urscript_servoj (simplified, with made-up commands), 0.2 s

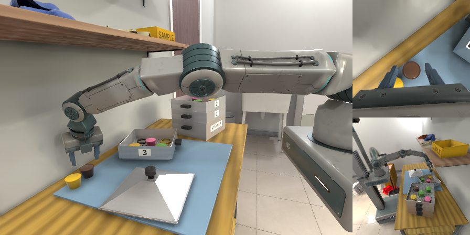R joints -18 81 -43 38 27 52 45, 838 -3 75, 31 -30 -90, -71 -71 0, 63. Torso joints 538. Camera 402 543 382, 18 -95 -27, -98 -18 -4
servoj([-0.3075, 1.4089, -0.7538, 0.6630, 0.4632, 0.9072, 0.7914])
rq_move(109)
set_torso([0.538])

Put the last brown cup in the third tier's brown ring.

servoj([-0.3000, 1.4490, -0.7489, 0.6359, 0.4634, 0.8920, 0.8081])
